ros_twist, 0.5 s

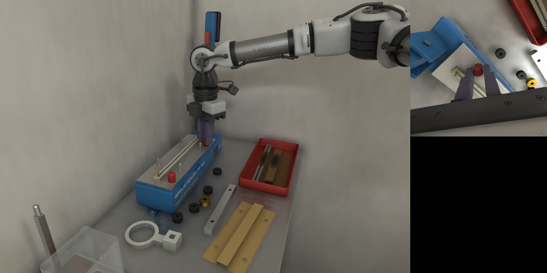R 833 -87 91, 0 -1 -100, -99 10 0, 19. Base. Camera 345 405 428, 64 -64 -43, -71 -71 0

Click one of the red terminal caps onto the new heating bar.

twist: {linear: {x: 0.002, y: -0.001, z: 0.031}, angular: {x: 0.00, y: 0.00, z: 0.00}}
gripper: {position: 0.008}
cmd_vel: {linear: {x: 0.000, y: 0.000}, angular: {z: 0.000}}
